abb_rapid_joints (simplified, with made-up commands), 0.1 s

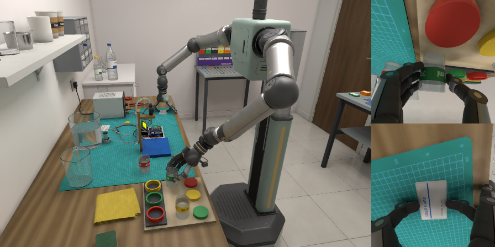R joints 64 58 -101 68 -54 -1 -72, 486 -504 1, 0 -1 -100, -99 13 0, 46, tips 0 -34 130, 23 95 136, 0 30 130, -23 95 136. L joints 58 67 -117 111 17 -46 3, 512 351 64, 71 7 -70, -11 99 -1, 47, tips 0 32 144, 23 -27 146, 0 -32 147, -23 -30 146. Torso joints 812. Base. Camera 613 1211 710, -16 -89 -42, -99 17 1
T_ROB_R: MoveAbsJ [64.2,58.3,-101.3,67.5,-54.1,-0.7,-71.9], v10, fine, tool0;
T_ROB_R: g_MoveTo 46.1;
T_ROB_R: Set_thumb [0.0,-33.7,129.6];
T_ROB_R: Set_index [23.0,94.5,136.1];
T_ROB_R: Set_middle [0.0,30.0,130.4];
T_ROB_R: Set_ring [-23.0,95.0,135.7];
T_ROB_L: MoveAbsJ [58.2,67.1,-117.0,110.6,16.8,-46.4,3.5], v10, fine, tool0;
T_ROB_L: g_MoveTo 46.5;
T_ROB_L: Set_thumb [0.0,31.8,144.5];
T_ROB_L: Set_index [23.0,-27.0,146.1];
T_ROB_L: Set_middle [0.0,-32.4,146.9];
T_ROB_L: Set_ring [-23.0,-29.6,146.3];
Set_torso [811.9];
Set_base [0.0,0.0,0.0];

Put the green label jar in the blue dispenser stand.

T_ROB_R: MoveAbsJ [64.3,58.8,-101.3,68.3,-54.1,-1.1,-71.8], v40, fine, tool0;
T_ROB_R: g_MoveTo 31.3;
T_ROB_R: Set_thumb [0.0,-26.8,128.4];
T_ROB_R: Set_index [23.0,89.6,139.4];
T_ROB_R: Set_middle [0.0,19.8,126.9];
T_ROB_R: Set_ring [-23.0,89.3,139.7];
T_ROB_L: MoveAbsJ [58.6,67.5,-116.5,111.9,15.9,-47.3,3.6], v60, fine, tool0;
T_ROB_L: g_MoveTo 31.6;
T_ROB_L: Set_thumb [0.0,22.1,142.6];
T_ROB_L: Set_index [23.0,-25.5,146.0];
T_ROB_L: Set_middle [0.0,-23.1,145.5];
T_ROB_L: Set_ring [-23.0,-24.6,145.2];
Set_base [0.0,0.1,0.0];
